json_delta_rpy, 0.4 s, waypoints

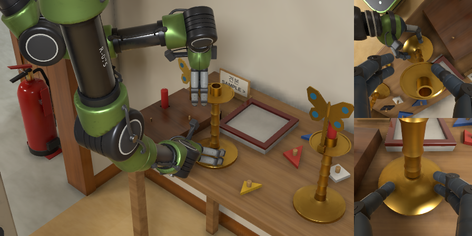R 535 -84 791, 84 2 -55, 9 -99 9, 61, tips 0 -38 145, 12 40 147, -12 41 147. L 517 -68 989, 0 0 -100, 73 69 0, 59, tips 0 38 146, 12 -38 146, -12 -38 146. Base. Camera -367 -902 1823, 55 58 -60, 71 -70 -2

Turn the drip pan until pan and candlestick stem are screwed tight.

{"right": {"position": {"x": 0.0, "y": -1.2, "z": -6.9}, "rotation": {"roll": -0.3, "pitch": 0.6, "yaw": -0.1}, "grip": 0.50, "thumb": {"thumb_x": 0.0, "thumb_y": -2.7, "thumb_z": 0.6}, "index": {"index_x": 0.0, "index_y": 0.4, "index_z": 0.0}, "middle": {"middle_x": 0.0, "middle_y": -1.9, "middle_z": 0.5}}, "left": {"position": {"x": 67.7, "y": -40.2, "z": -1.5}, "rotation": {"roll": 0.2, "pitch": 0.1, "yaw": 0.0}, "grip": 0.48, "thumb": {"thumb_x": 0.0, "thumb_y": 1.5, "thumb_z": -0.7}, "index": {"index_x": 0.0, "index_y": -0.3, "index_z": 0.0}, "middle": {"middle_x": 0.0, "middle_y": -0.1, "middle_z": -0.2}}, "base": {"forward": 0.1, "left": 0.2, "turn_left": 0.0}}
